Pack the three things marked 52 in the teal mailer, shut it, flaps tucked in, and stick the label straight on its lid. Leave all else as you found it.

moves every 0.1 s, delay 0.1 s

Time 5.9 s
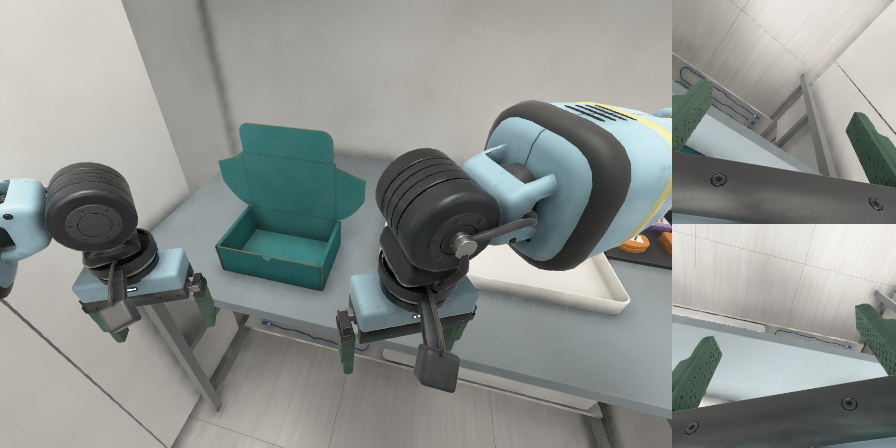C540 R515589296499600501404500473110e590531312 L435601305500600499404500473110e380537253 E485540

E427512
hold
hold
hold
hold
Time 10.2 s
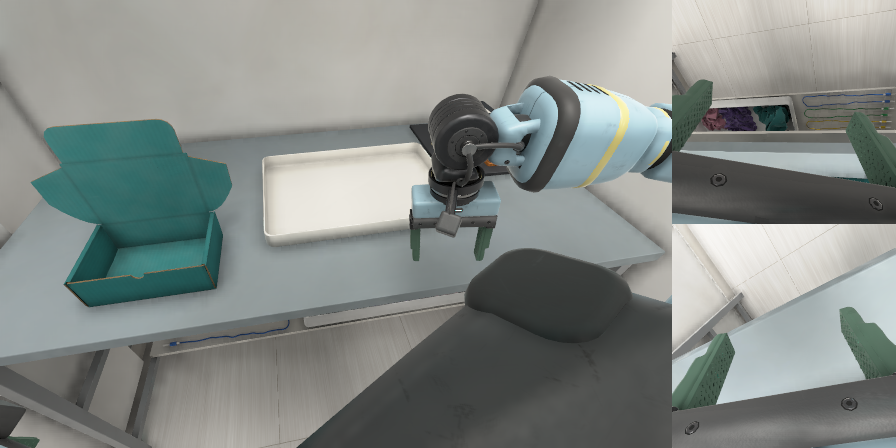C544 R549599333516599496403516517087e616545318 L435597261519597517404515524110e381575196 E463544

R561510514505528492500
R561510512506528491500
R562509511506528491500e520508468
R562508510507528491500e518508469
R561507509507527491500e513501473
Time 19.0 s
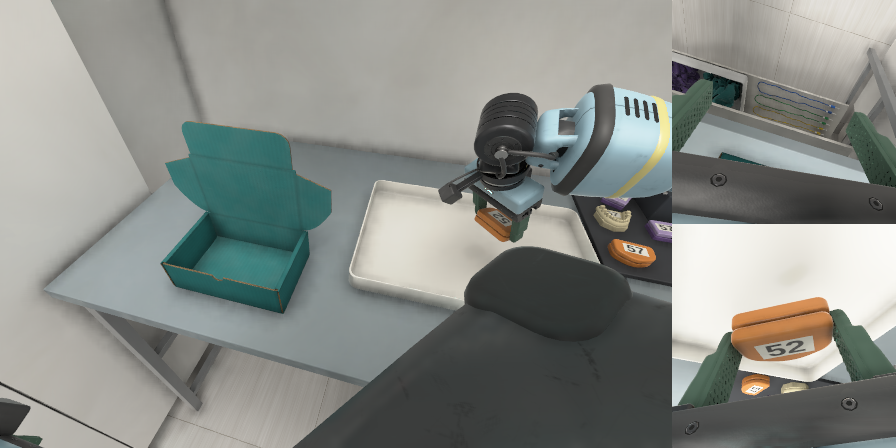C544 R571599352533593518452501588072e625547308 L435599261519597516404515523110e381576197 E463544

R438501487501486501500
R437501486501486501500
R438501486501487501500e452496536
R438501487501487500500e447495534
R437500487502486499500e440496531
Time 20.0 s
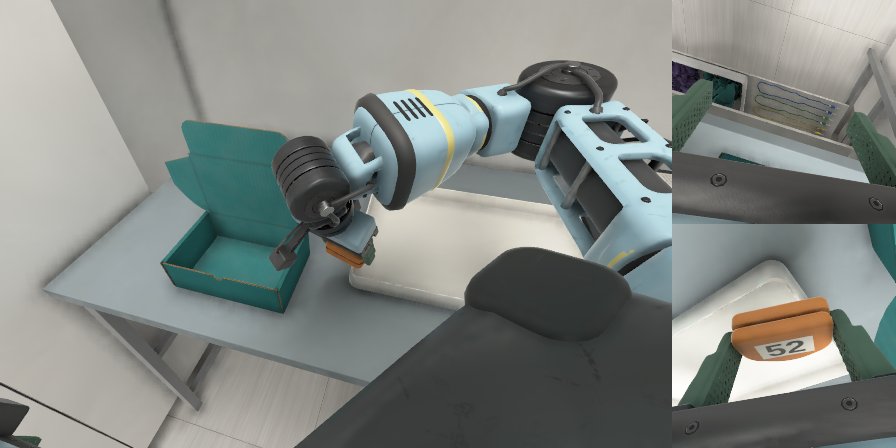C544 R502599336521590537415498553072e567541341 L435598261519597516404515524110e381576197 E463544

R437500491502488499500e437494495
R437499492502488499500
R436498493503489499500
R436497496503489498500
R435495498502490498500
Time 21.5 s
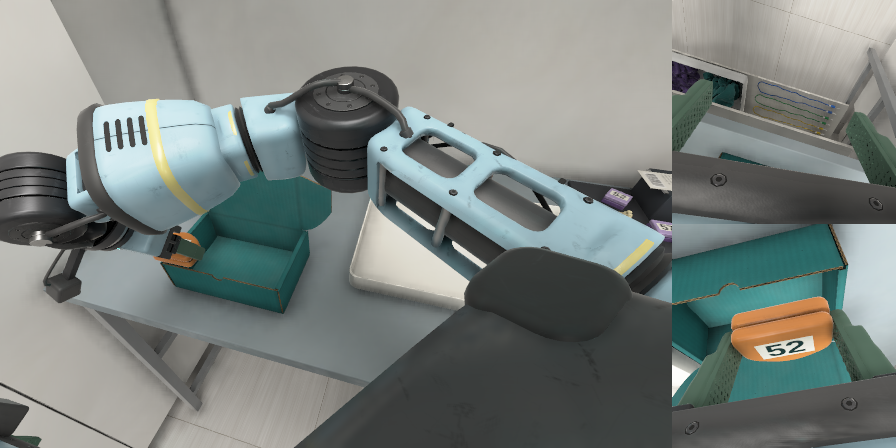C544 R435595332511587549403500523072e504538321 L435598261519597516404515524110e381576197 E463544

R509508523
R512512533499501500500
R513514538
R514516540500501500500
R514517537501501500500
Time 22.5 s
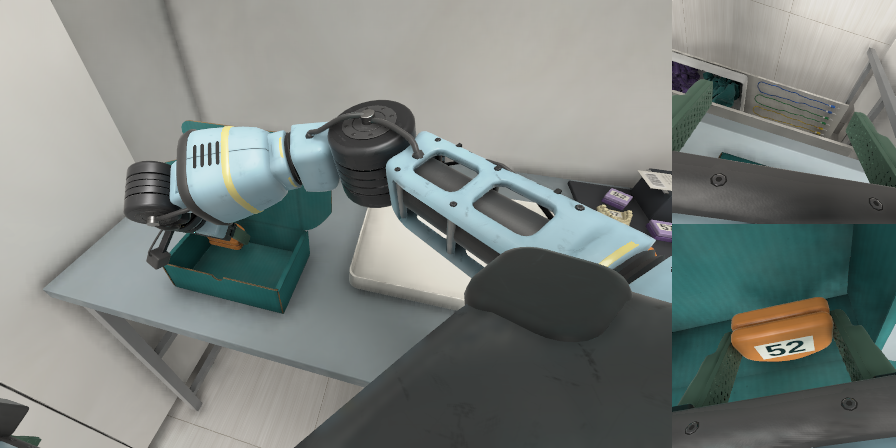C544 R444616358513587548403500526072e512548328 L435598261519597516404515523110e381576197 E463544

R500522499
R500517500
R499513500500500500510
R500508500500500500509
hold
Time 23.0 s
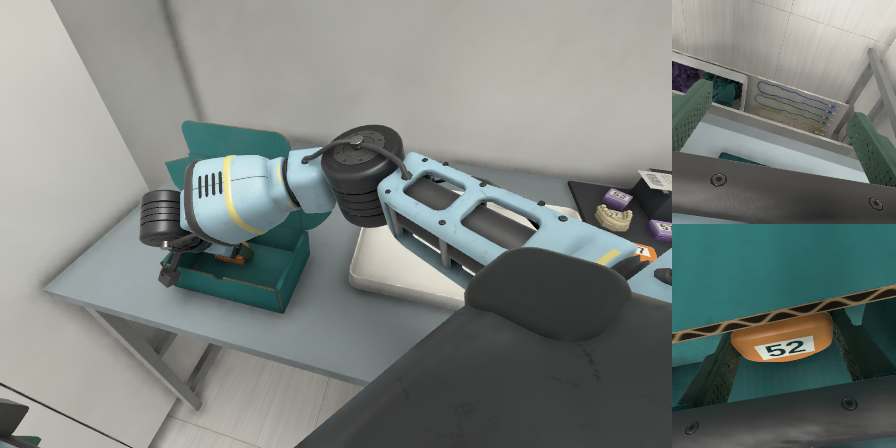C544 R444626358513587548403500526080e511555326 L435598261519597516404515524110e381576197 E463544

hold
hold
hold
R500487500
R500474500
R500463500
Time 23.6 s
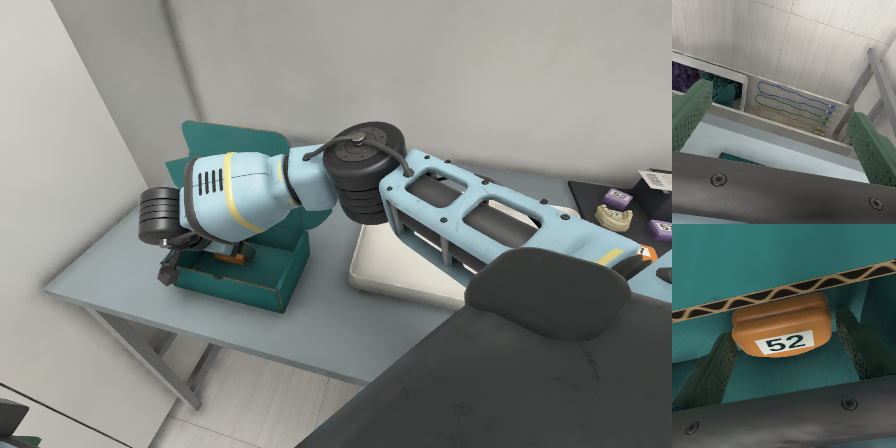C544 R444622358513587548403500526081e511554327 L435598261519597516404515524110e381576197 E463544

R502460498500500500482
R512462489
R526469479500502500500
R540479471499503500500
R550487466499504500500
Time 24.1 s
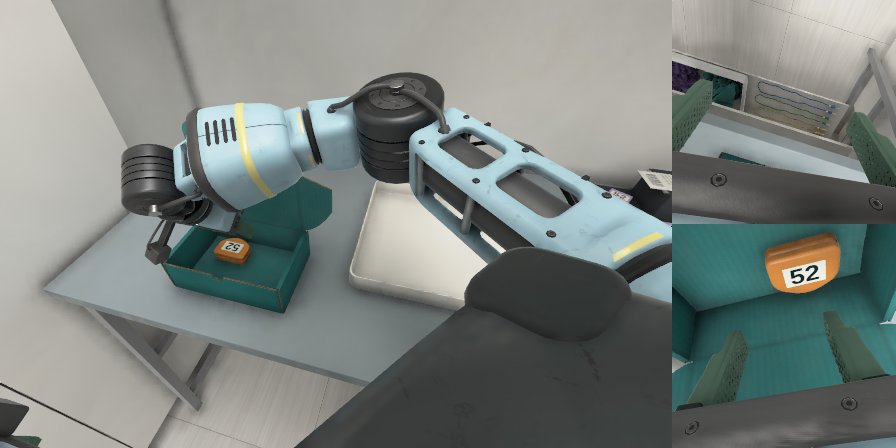C544 R452603352513587548404499527063e519542332 L435598261519597516404515524110e381576197 E463544

R556490468499506499500
R559489472499507499500e541488511
R562490479499507500500
R565490487499508500500e552487507
R567492495499509499500e555484503
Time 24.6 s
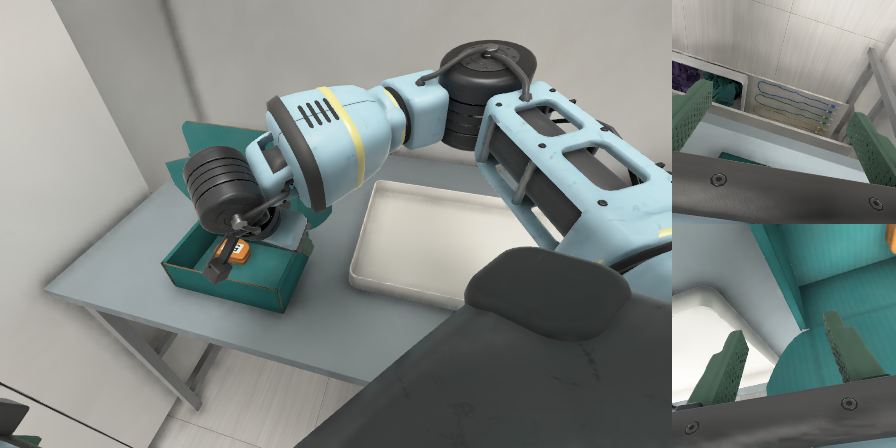C544 R484598338517587546407499537063e543536340 L435599261519597516404515524110e381576197 E463543

R567492503499510499500e560489499
R565493510499510499500e563497495
R565495516499510499500
R564497521500509499500
R562498524500508499500
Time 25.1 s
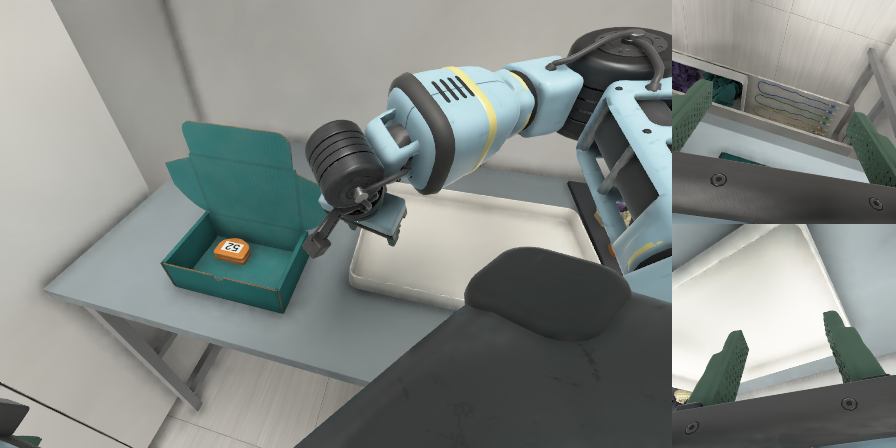C544 R520594343525588541415500553063e576532338 L435599261519597516404515524110e381576197 E463544

R561500526500508499500
R559500528500508500500
R559501529500508500500
R560502528501507499500
R559504527501506499500
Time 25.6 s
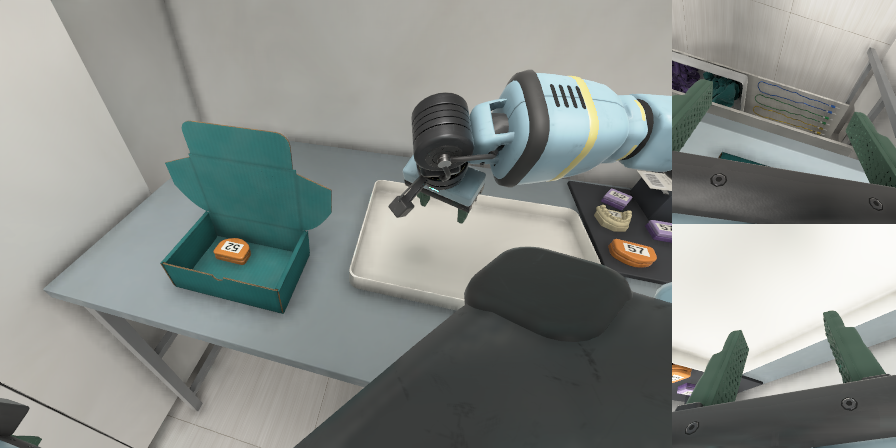C544 R553594358531588537424500565063e609541324 L435598261519597516404515524110e381576197 E463544

R559504527501506499500
R560505525501505499500
R560505524501504499500e521515470
R562506522500504499500e518514473
R561507520500504500500e515513475
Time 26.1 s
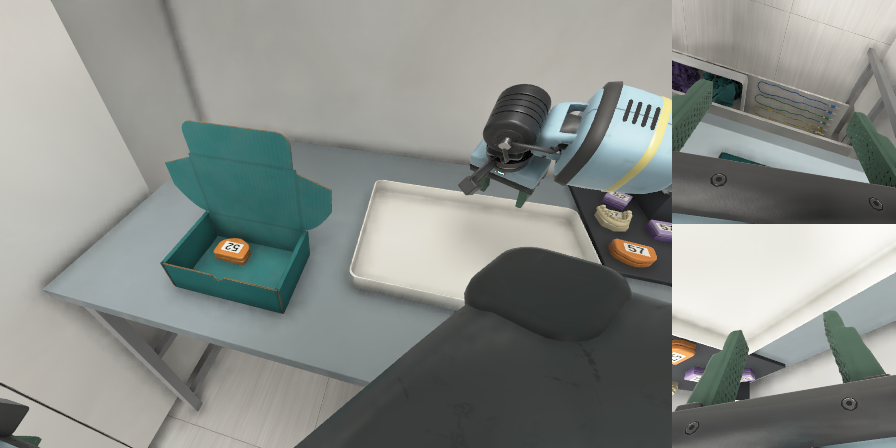C544 R586596373536587534431500572063e626550307 L435598261519597516404515524110e381576197 E463544

R561508518501503500500
R562508517
R563508514
R562509512e507506483
R561509509e505507487
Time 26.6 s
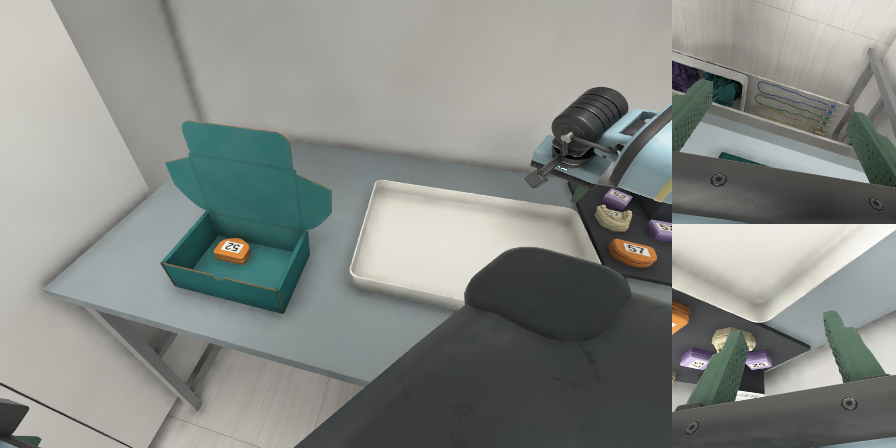C544 R621601382537587533433500574063e633555294 L435598261519597516404515524110e381576197 E463544

R557509507e503505492
R545507505e502502495
R530504503e501501497
R515501502e500502499
hold
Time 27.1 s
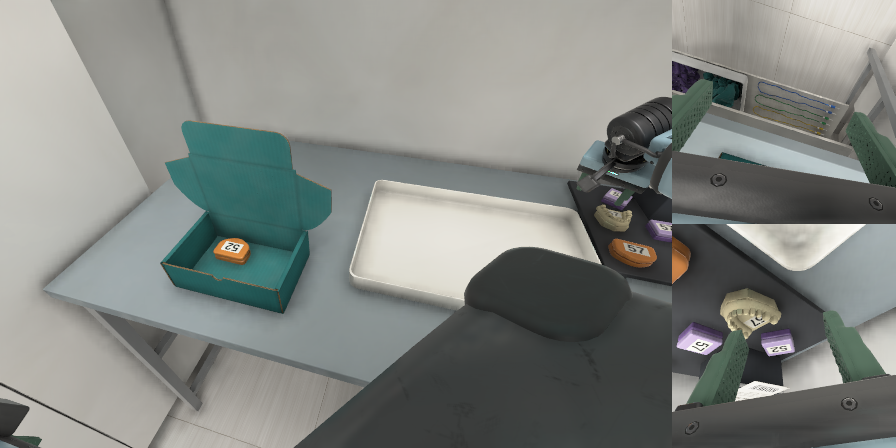C544 R646605385537587533433500574063e634557290 L435598261519597516404515523110e381576197 E463544

R499500501
hold
hold
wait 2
R499500500
hold
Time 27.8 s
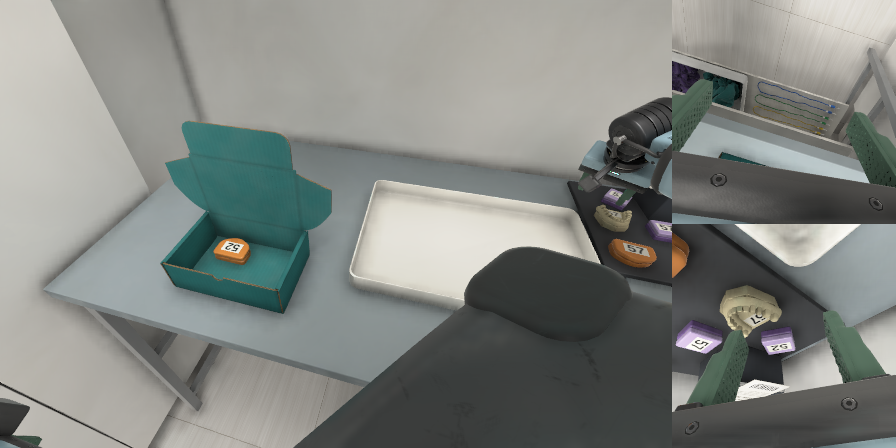C544 R646605385537587533433500574063e634557290 L435599261519597516404515524110e381576197 E463544

R499500500500501500500
hold
hold
B499499500
B498493500
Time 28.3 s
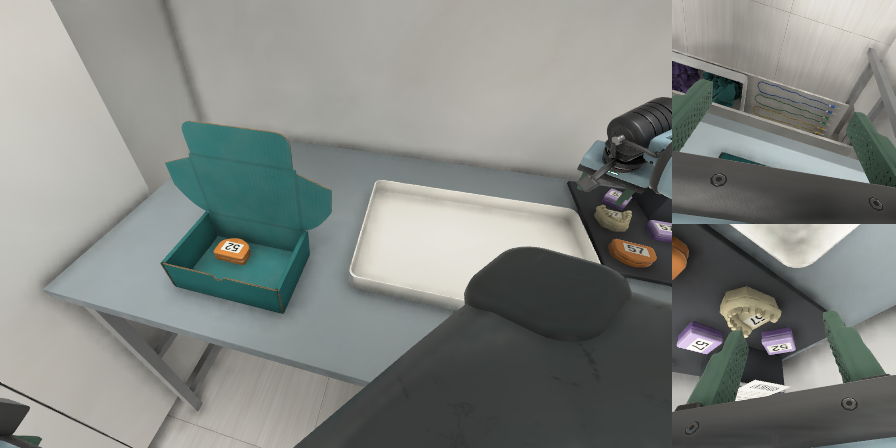C544 R646605385537587533434500575063e634557290 L435599261519597516404515524110e381576197 E463544

R501500500 B496485500
B494477500
B493472501
B493470501
B493470501
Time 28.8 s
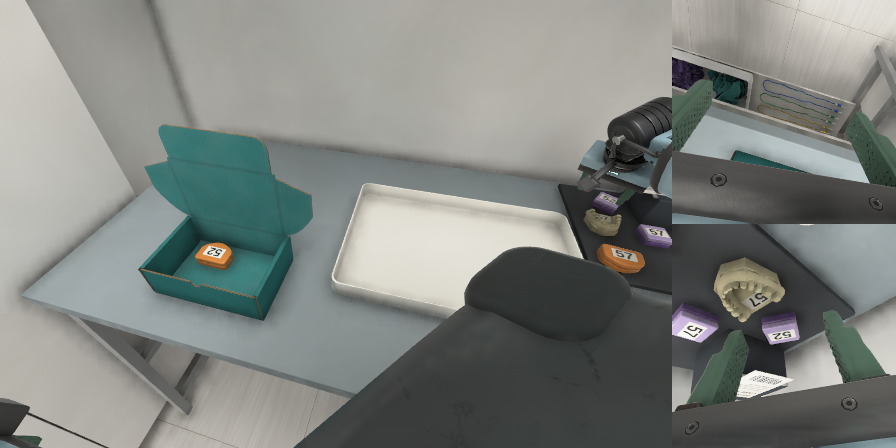C544 R646605385537587533434500575063e632557289 L434598261519597516404515524110e379576196 E463544

B493472500
B494477500
B496483500
B498491501
hold
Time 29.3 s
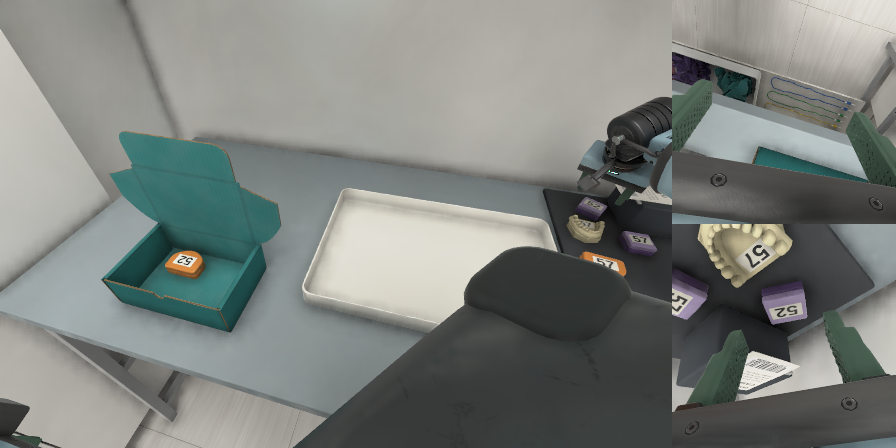C544 R645605385537587533434500575063e633557290 L434598261519597516404515523110e380576196 E463544

hold
hold
hold
hold
hold
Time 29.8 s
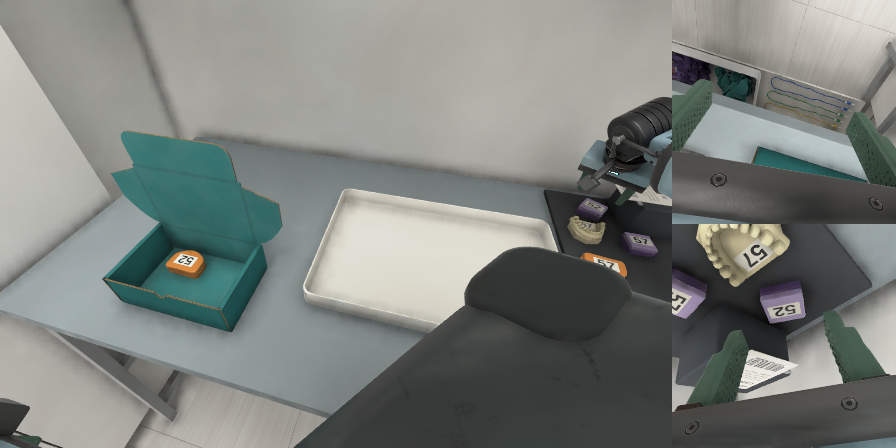C544 R646605385537587533434500575063e634557290 L435598261519597516404515524110e381576197 E463544

hold
R506509505500501500500
R513518510500502500500
R515523511500502500500
R513523511
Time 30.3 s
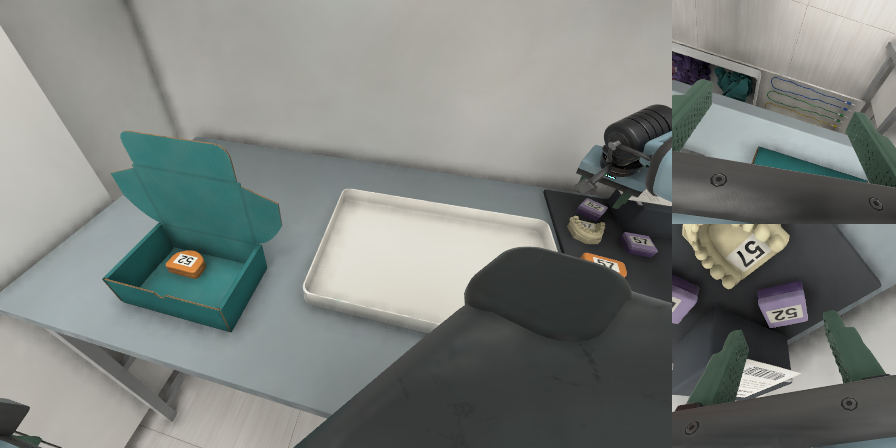C544 R649610388538587532435500576063e633556292 L435599261519597516404515524110e381576197 E463544

R512523509
R511523508e493501514
R510521508
R508517507
R505510503
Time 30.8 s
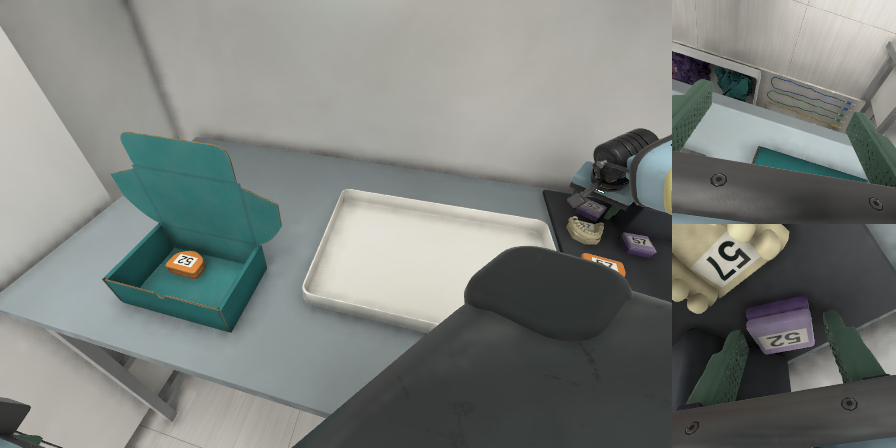C544 R655623393538587532435500576063e629556300 L434599261519597516404515524110e381576197 E463544

R501503501
R500501499500501500500
R500500500500501500495
hold
hold
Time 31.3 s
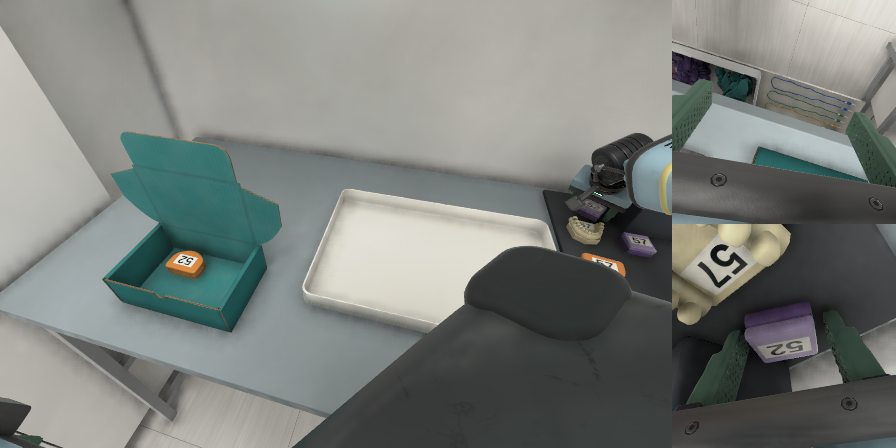C544 R656624394538587532436500577063e628555302 L434599261519597516404515524110e381576197 E463544

hold
hold
hold
R500500500500500500495
hold
R500500500500500500495
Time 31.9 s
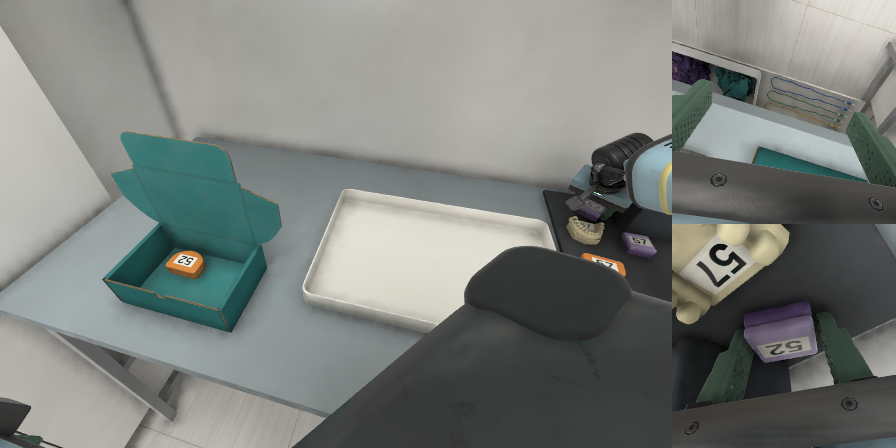C544 R656624394538587532436500577053e628555302 L434599262519597516404515524110e381576197 E463544

hold
R500500500500500500495
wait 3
R492492501
R485482502
R481476503
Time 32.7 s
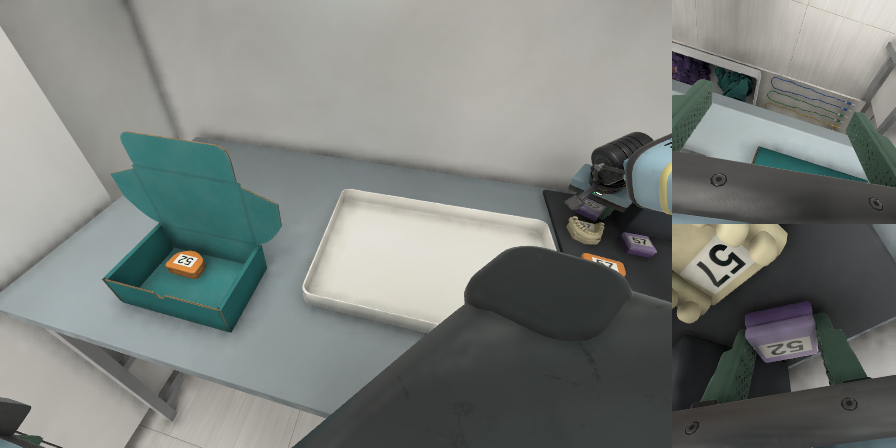C544 R654623394538587532436500577048e628555302 L434599261519597516404515524110e381576197 E463544

R478475503
R474475503500499500500
R470477500500498500500
R459480493499497500500
R448483486499495500500e504504492
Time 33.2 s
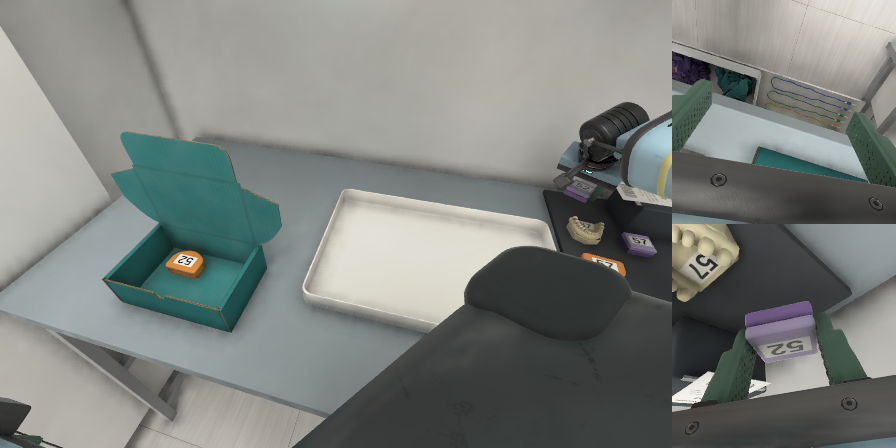C544 R641610395538587533435500576048e629554300 L434599261519597516404515524110e381576197 E463544

R443485481499494501500e504505492
R442486479499494501500e503502494
R441486477499494501500e501500498
R440488475499494501500e498499504
R440489475499494501500e496497508
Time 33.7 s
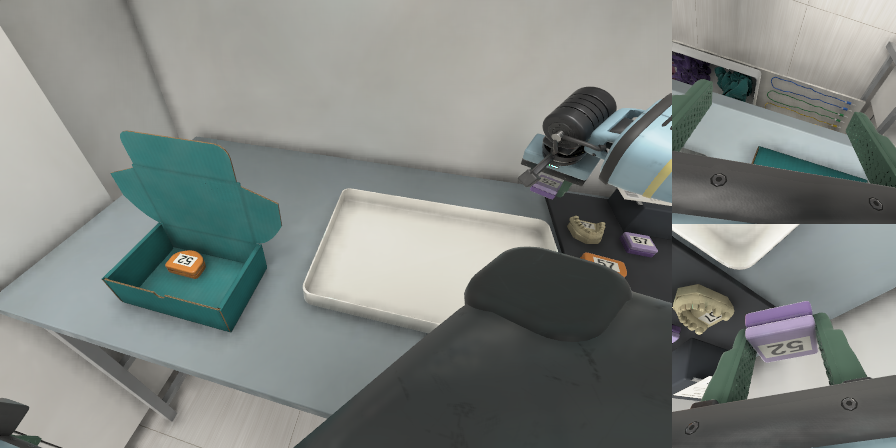C544 R611600384534587536427500568048e631555297 L435598261519597516404515524110e381576197 E463544

R441490475499494501500e494496512
R441490475499494500500
R441491475499494500500
R440492475500494501500
R441493475500494501500
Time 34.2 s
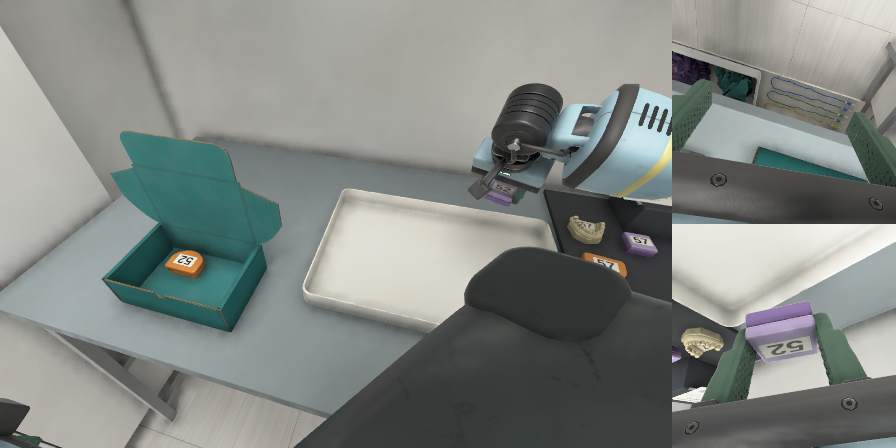C544 R578594369529587539420500560048e627551305 L435599261519597516404515523110e381576197 E463544

R440493474499494500500
R440493475499495500500
R440494476499495500500e459477538
R440494476500494501500e452475535
R440494477500495501500
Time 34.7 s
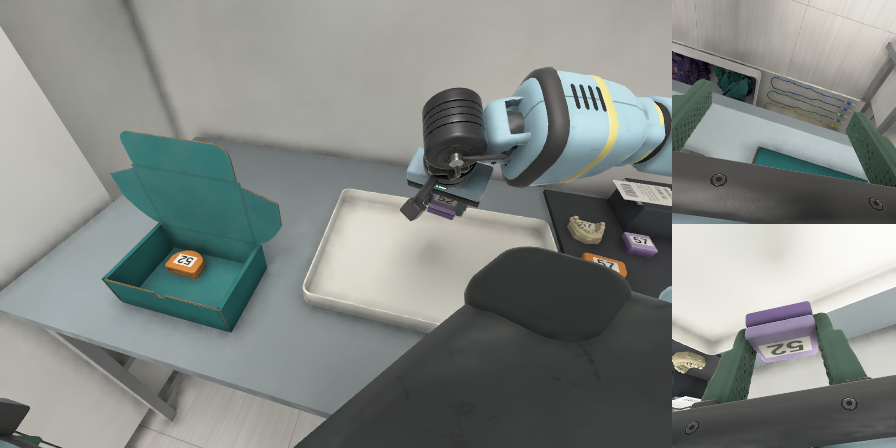C544 R546590355525587542414500551048e609541324 L435599261519597516404515524110e381576197 E463544

R440496477500495500500
R439497477500495500500
R439498478500495500500e433484518
R439498479500494500500e432484511
R438499479500494501500
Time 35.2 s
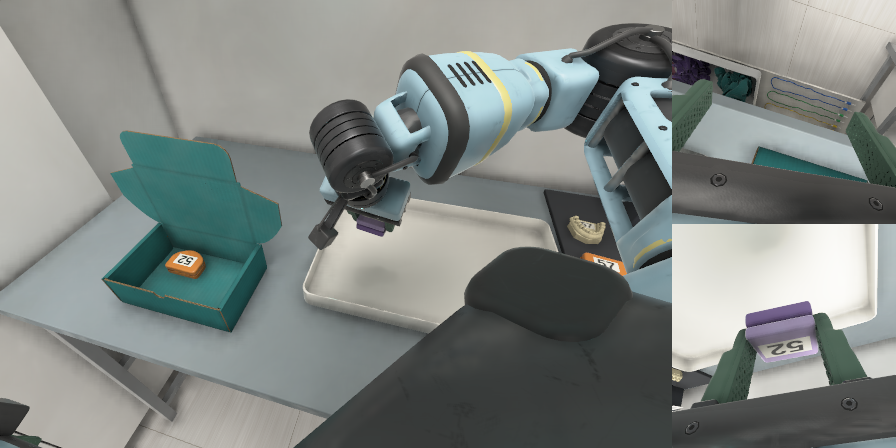C544 R513588342521587544410500543048e575530338 L435598261519597516404515524110e381576197 E463544

R439501480500495501500e433488498
R438502482500495500500e435484492
R438502483500495500500
R437504483500495501500
R437507485500495501500
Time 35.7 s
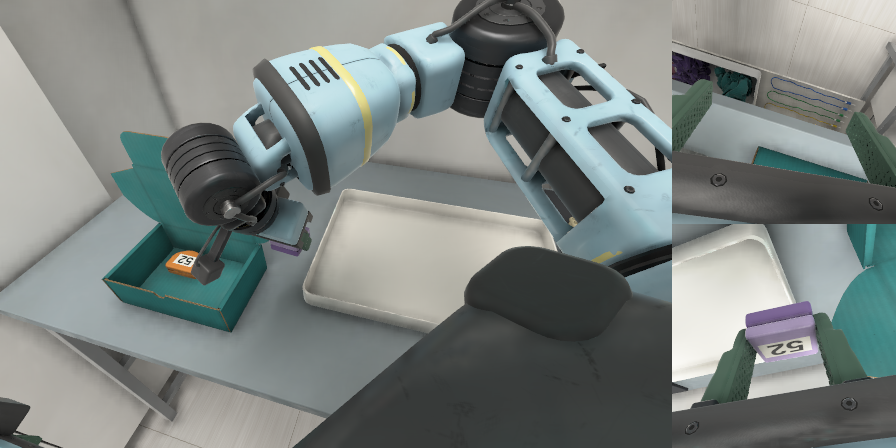C544 R479589331517587546406501534048e538524336 L434599261519597516404515524110e381576197 E463544

R438508488501496500500
R439510491501496500500
R442511493
R455510496500498501500
R471507498501498501500
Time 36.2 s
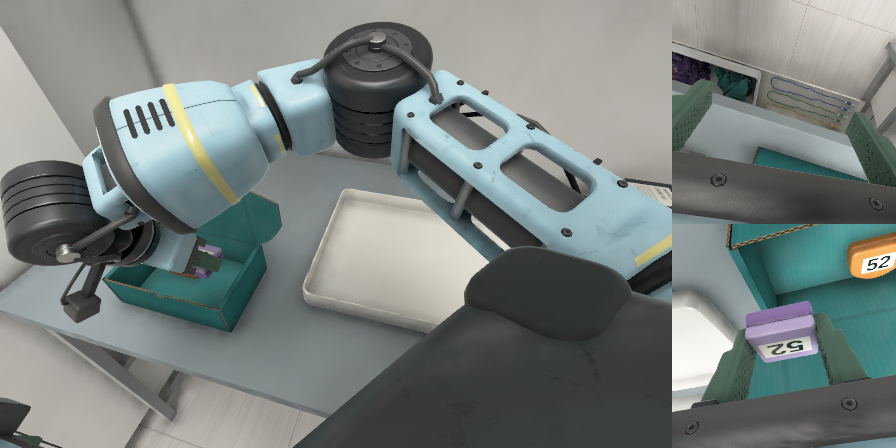C544 R445593324515587548404501528048e508530323 L435599261519597516404515523110e381576197 E463544

R486503500
R496501501
hold
hold
hold
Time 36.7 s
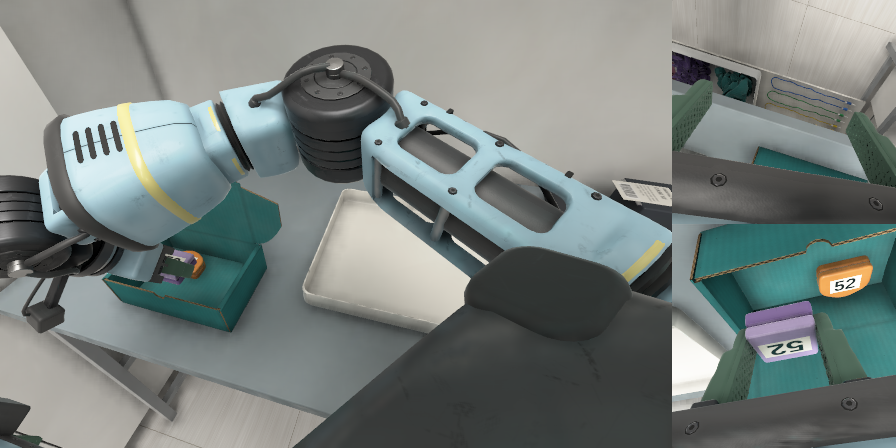C544 R437595323513586549403500526048e502533319 L435599261519597516404515524110e381576197 E463544

hold
R503504510
R507509522
R509513531
R511515536500499500500
R511517536
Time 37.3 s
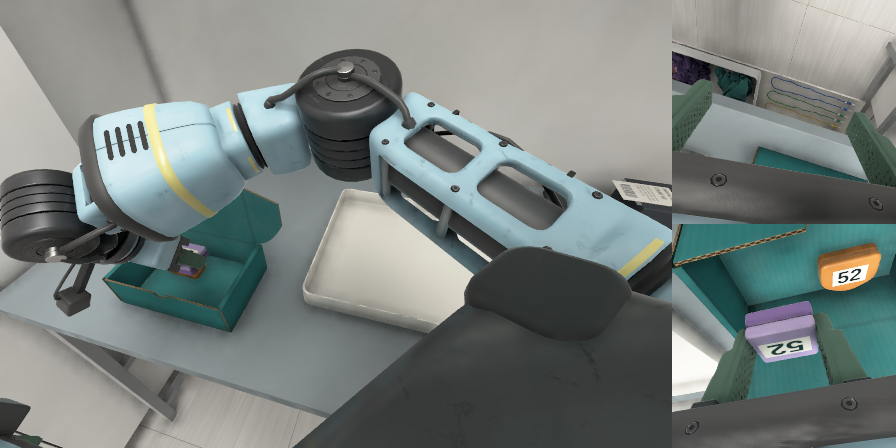C544 R439599331513586549403500526048e505535322 L435599261519597516404515524110e381576197 E463544

R509520533
R506525523
R504530512
R502533504
R500532500
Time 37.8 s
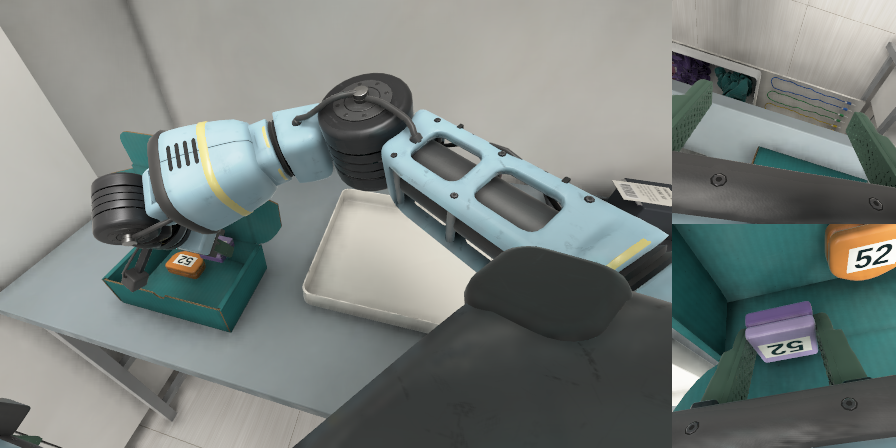C544 R443611346513587549403500525048e510542326 L434599261519597516404515523110e381576197 E463544

R500526499
R500519500
R500515500
R500512500500500500510
R500507500500500500509
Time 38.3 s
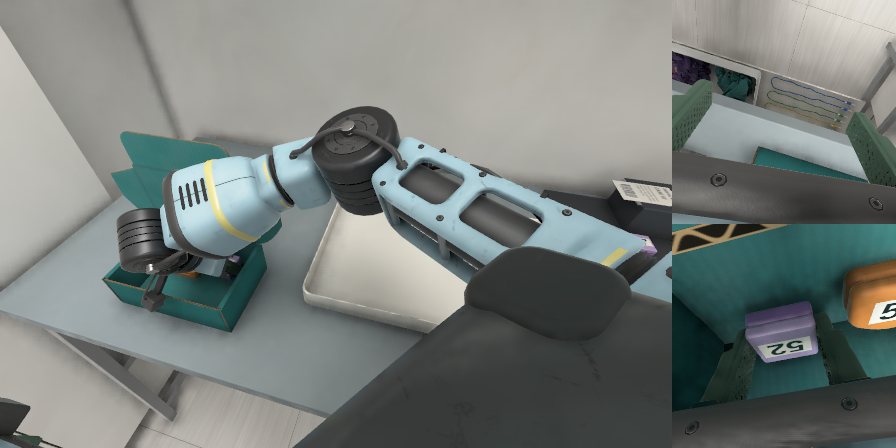C544 R443625346513586549403500525048e508550325 L435599261519597516404515524110e381576197 E463544

hold
hold
hold
hold
R500488500
R500476500
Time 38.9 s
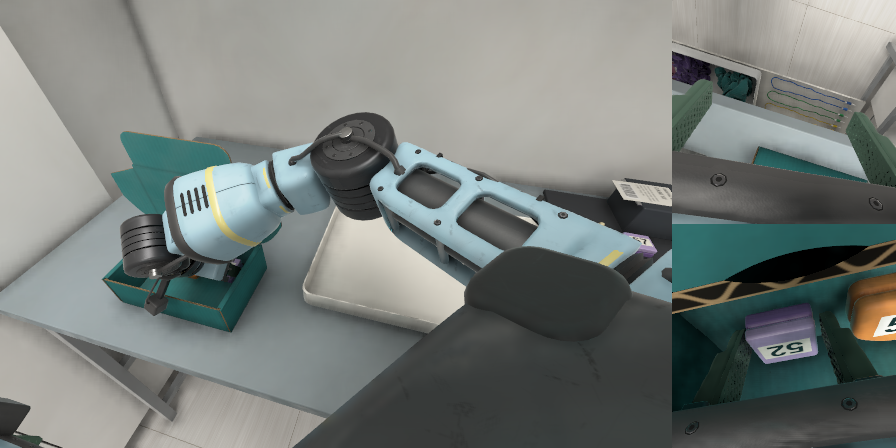C544 R443626346513586549403500525057e508551325 L435599261519597516404515524110e381576197 E463544

R500466500
R502461499500500500530
R512461495e514471508
R525468489
R540478483
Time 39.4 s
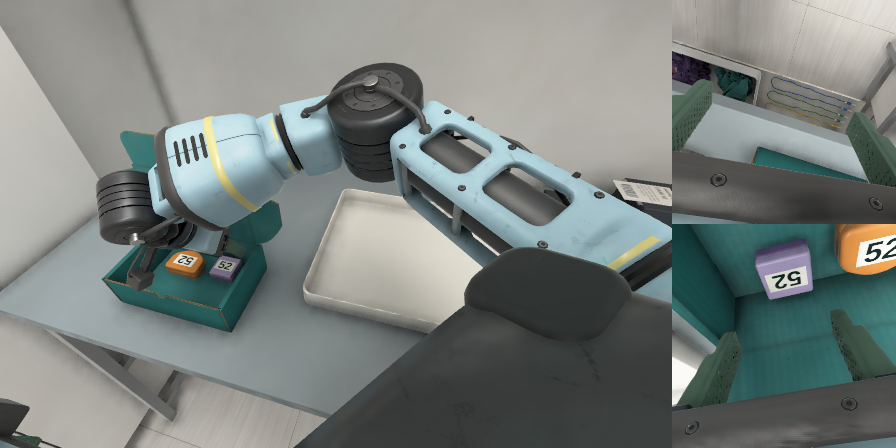C544 R447606344512586549403499525081e513539328 L435598261519597516404515523110e381575197 E463544

R552484480
R559489480
R560490482499502500500
R561490487498504501500
R561490493498507502500
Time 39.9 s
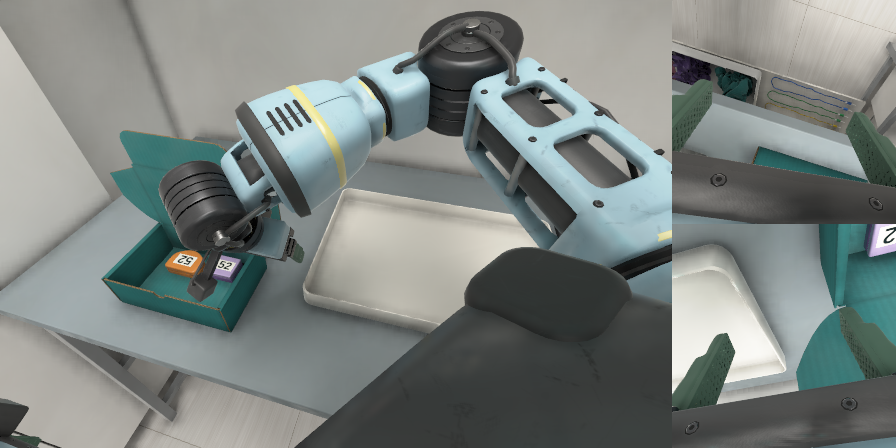C544 R477598335512587548404499526087e535529337 L435598261519597516404515524110e381576197 E463544

R561490502497510503500e560493504
R560492511496513503500
R556494523495517504500
R550496533495519505500
R543497542496520505500
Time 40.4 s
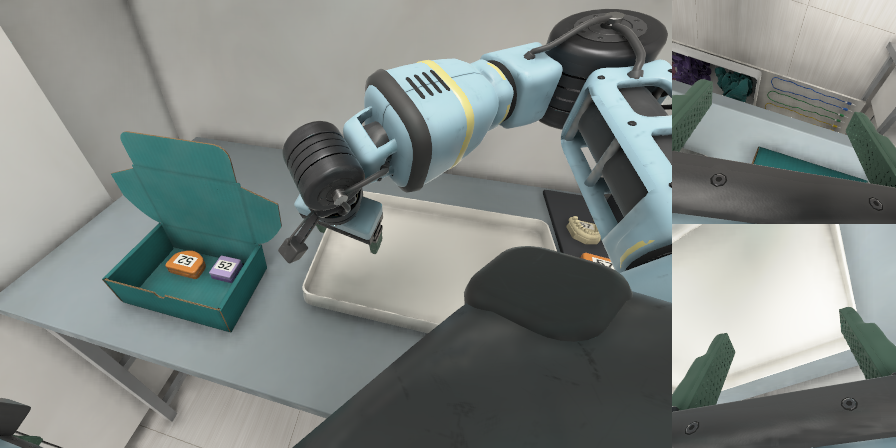C544 R508594341516591539413494548087e569528339 L434599261519597516404515524110e381576197 E463544

R539500547496520504500
R534502549496520504500e529507491
R533503551496520503500e519505493
R533503551497519502500e511506496
R535505550497519502500e506504498
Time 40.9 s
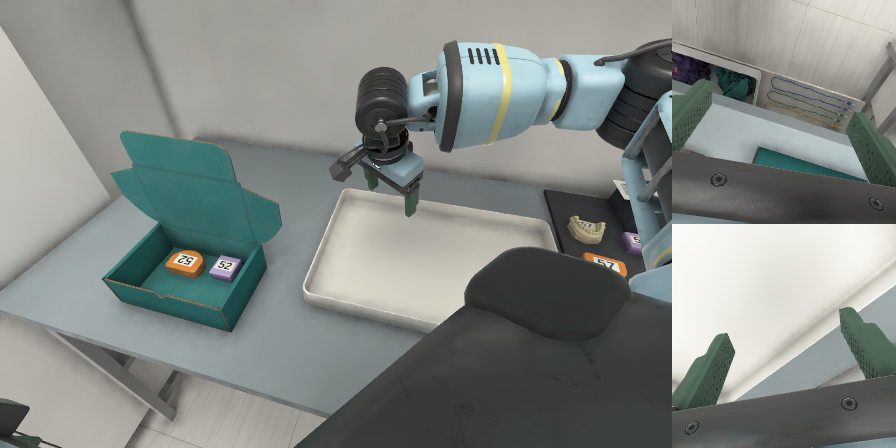C544 R529594368520595524438494578087e590534334 L435598261519597516404515523110e381576197 E463544

R538506547497518502500
R542505543498516501500
R547506538498515500500
R550507534498514500500
R554506528499513500500
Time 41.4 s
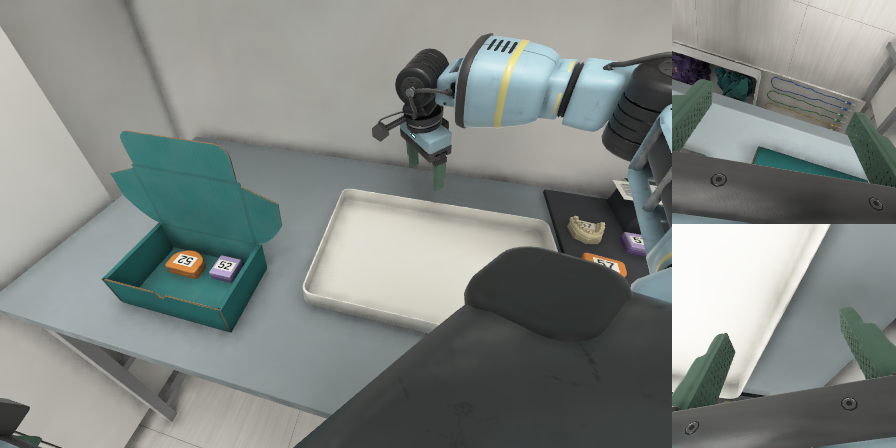C544 R552598392524597511466498594087e594537333 L435599261519597516404515524110e381576197 E463544

R557506521499511500500
R559505514500509499500
R561506509500507499500
R562505505500505500500
R561504502
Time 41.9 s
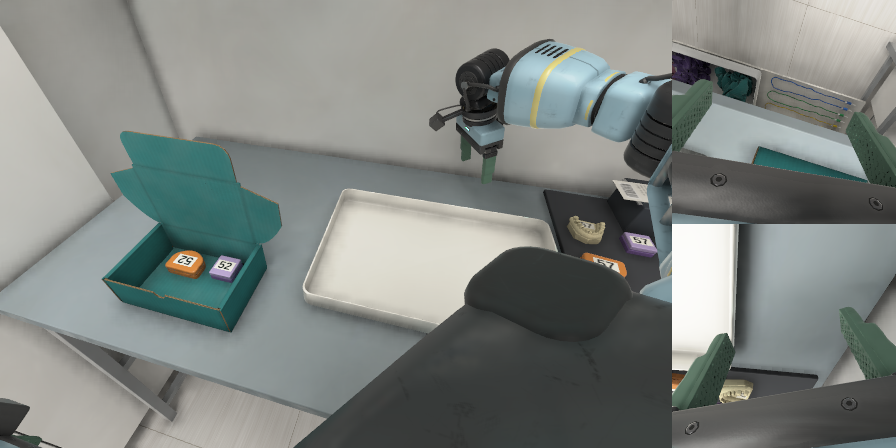C544 R584601402525597505483500599087e601541330 L435599261519597516404515524110e381576197 E463544

R559503498500501499500
R554503496
R542503496
R529502497500500500500
R514501499
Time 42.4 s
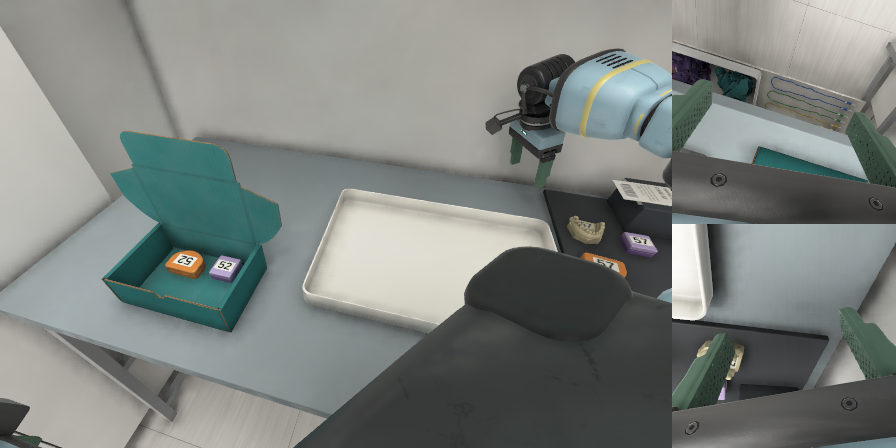C544 R612603401526597504485500599087e610544323 L435599261519597516404515524110e381576197 E463544

hold
hold
B500500499
B501499492
B504496478
B506493462
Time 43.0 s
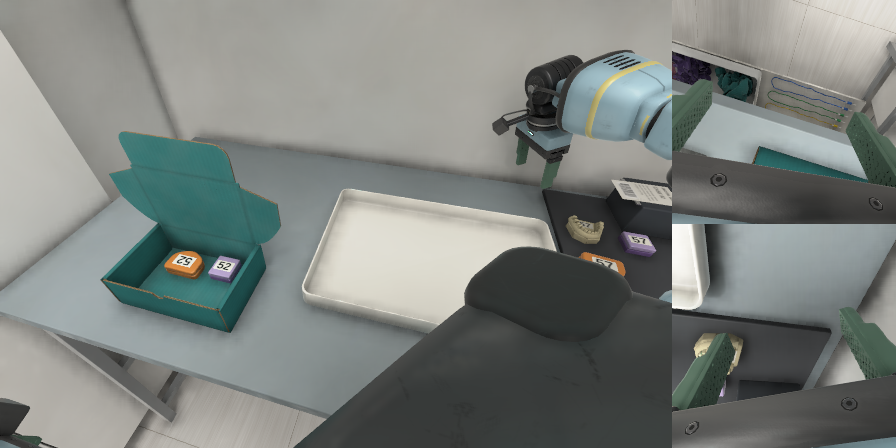C544 R615603401526597504485500599087e612544322 L435599261519597516404515524110e381576197 E463544

B508491449
B509490439
B510489433
B511488431
R500500500 B511488432
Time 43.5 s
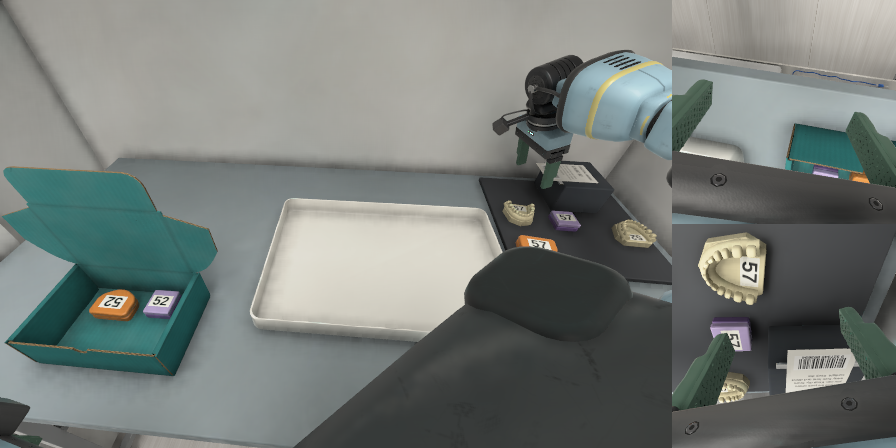C544 R615603401526597504485500599087e612544322 L435599261519597516404515524110e381576197 E463544

B509489437
B508490446
B506493459
B504496473
B502498489
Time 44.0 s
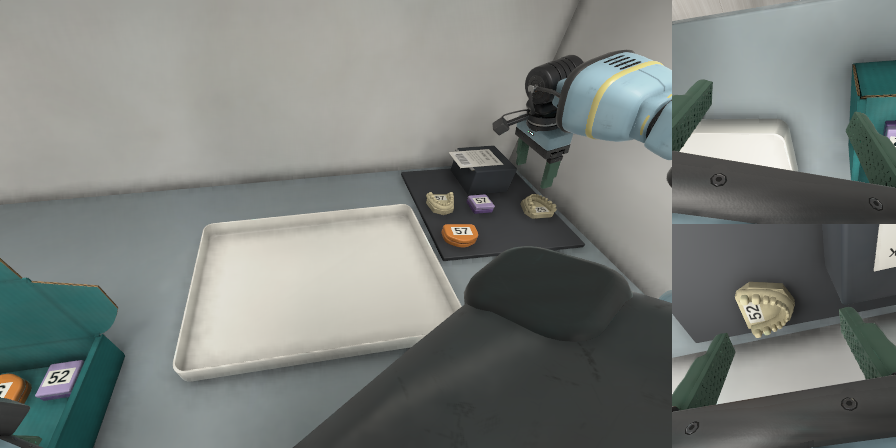C544 R615603401525597504485500599087e611544322 L434598261519597516404515523110e381576197 E463544

hold
hold
hold
hold
hold
